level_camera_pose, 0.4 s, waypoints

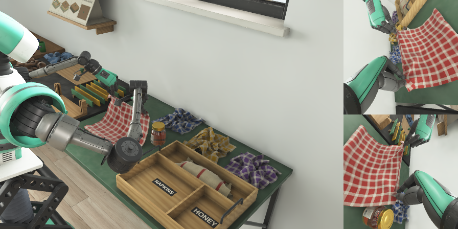R -98 737 1235, 36 91 19, -47 0 88, 0, tips 14 39 125, 16 53 126, 7 45 63, -10 43 56, -22 42 51. L -263 738 1392, 18 92 36, -89 -1 46, 0, tips 15 -36 125, 18 -50 125, 6 -45 63, -10 -43 56, -22 -42 51. Base. Camera 888, 2 52 85, 100 -5 0
R475684559536591519453500588000t500500500i500500500m500500500r500500500l500500500 L434684598518592536411499546000t500500500i500500500m500500500r500500500l500500500 B500500500

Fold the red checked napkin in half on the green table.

R469676554534592518452500587000t503520492i504480492l501500500 L428676593517593533412500548000t501479492i502518492r499501500
